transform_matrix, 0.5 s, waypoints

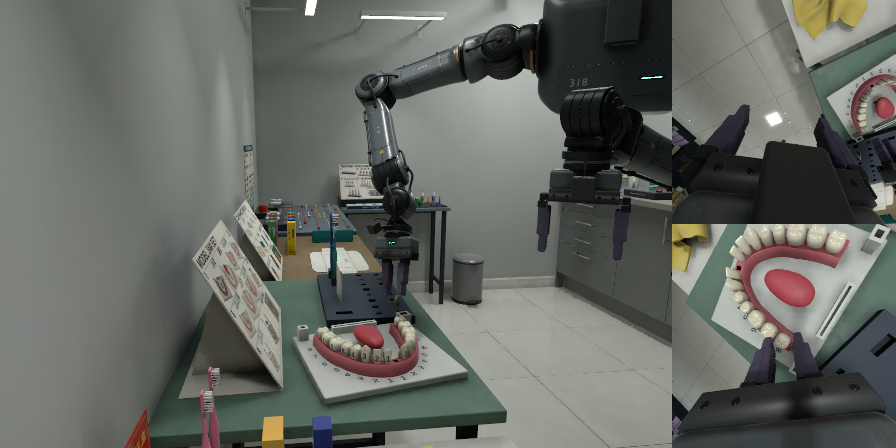R 328 -405 125, 38 11 -92, -5 -99 -14, 27. L 462 -33 299, 0 0 -100, 0 -100 0, 94. Base. Camera 1256 -13 467, -85 -50 -18, -51 86 -1
right matrix: 0.923 -0.054 0.380 0.328 -0.104 -0.988 0.112 -0.405 0.370 -0.143 -0.918 0.125; gripper: 0.027
left matrix: 1.000 0.000 -0.001 0.462 0.000 -1.000 -0.001 -0.033 -0.001 0.001 -1.000 0.299; gripper: 0.094
base: 0.000 0.000 0.000

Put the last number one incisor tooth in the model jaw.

right matrix: 0.734 0.454 0.505 0.208 0.335 -0.889 0.311 -0.449 0.590 -0.059 -0.805 0.107
left matrix: 1.000 0.000 0.000 0.462 0.000 -1.000 0.000 -0.033 0.000 0.000 -1.000 0.299
